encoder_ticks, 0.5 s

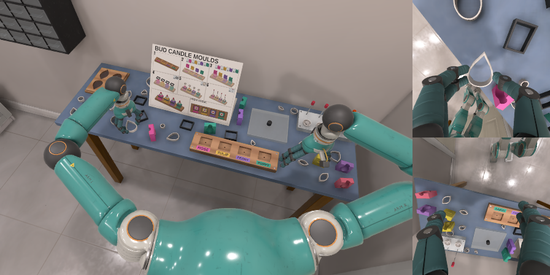R joints 130 103 -67 133 124 -101 -27, 332 -280 211, 0 0 -100, 0 100 0, 126, tips 0 -75 146, 12 74 147, -12 74 147. L joints 108 78 -76 78 -81 88 -27, 591 371 66, 0 -1 -100, 62 -79 1, 40, tips 0 28 145, 12 -28 146, -12 -29 147. Torso joints 365. Base. Camera -50 81 929, 55 -3 -83, -2 -100 3
3527,3225,1281,3563,3458,901,1744,126,0,-75,146,12,74,147,-12,74,147,3274,2935,1185,2937,1122,3051,1742,40,0,28,145,12,-28,146,-12,-29,147,365,0,0,2048

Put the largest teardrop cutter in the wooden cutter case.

3527,3221,1281,3563,3458,901,1747,126,0,-75,146,12,74,147,-12,74,147,3274,2936,1185,2933,1123,3052,1739,25,0,19,143,12,-22,145,-12,-21,145,365,3,5,2046
